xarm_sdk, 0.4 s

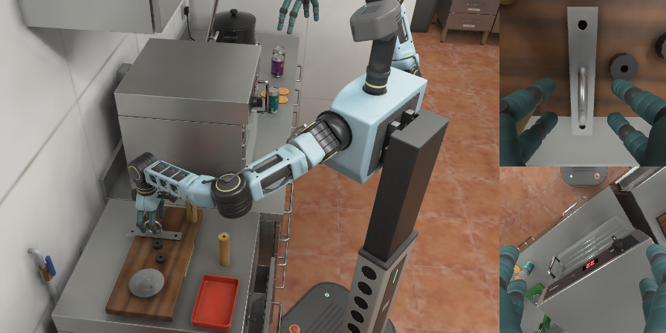R 349 -14 594, 0 0 -100, 0 100 0, 112, tips 19 -66 131, 19 66 131, -19 66 131, -19 -66 131. L 434 553 93, 0 0 -100, -57 82 0, 50, tips 18 33 131, 19 -33 131, -19 -33 131, -19 33 131. Base. Camera -480 1130 1178, 51 -58 -64, -74 -67 1
right.set_servo_cartesian([348.8, -13.6, 593.9, -179.9, -0.1, 179.9])
right.set_gripper_position(850)
right.move_thumb(18.6, -65.8, 131.2)
right.move_index(18.6, 65.7, 131.2)
right.move_middle(-18.6, 65.7, 131.2)
right.move_ring(-18.6, -65.7, 131.2)
left.set_servo_cartesian([433.5, 552.6, 92.7, 179.8, 0.0, -145.0])
left.set_gripper_position(378)
left.move_thumb(18.3, 33.2, 131.1)
left.move_index(18.6, -32.6, 131.4)
left.move_middle(-18.6, -32.9, 131.4)
left.move_ring(-18.6, 32.8, 131.0)
base.move(0.0, 0.0, 0.0)

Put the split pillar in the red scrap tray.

right.set_servo_cartesian([349.1, -13.4, 593.9, -179.9, 0.0, 179.9])
left.set_servo_cartesian([423.8, 547.1, 145.3, 180.3, 8.5, -152.1])
left.set_gripper_position(385)
left.move_thumb(18.3, 33.3, 131.1)
left.move_index(18.6, -33.5, 131.6)
left.move_middle(-18.6, -33.3, 131.4)
left.move_ring(-18.6, 33.6, 131.1)
base.move(-0.2, 0.0, 0.0)
